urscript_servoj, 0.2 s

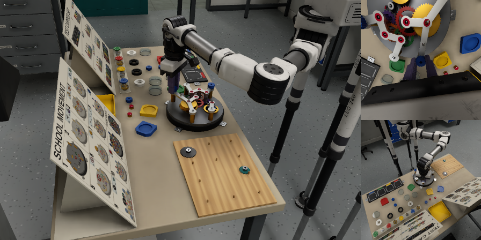R joints -46 91 84 113 86 95 154, 683 -81 86, -1 0 -100, 66 75 0, 22. Torso joints 642. Base. Camera 920 881 702, -21 -77 -61, -97 24 4
servoj([-0.8082, 1.5952, 1.4644, 1.9778, 1.4997, 1.6626, 2.6867])
rq_move(203)
set_torso([0.642])
set_base([0.000, 0.000, 0.0000])

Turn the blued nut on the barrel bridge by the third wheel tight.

servoj([-0.8077, 1.5925, 1.4626, 1.9775, 1.5012, 1.6569, 2.6939])
rq_move(168)
set_base([0.000, 0.000, 0.0002])
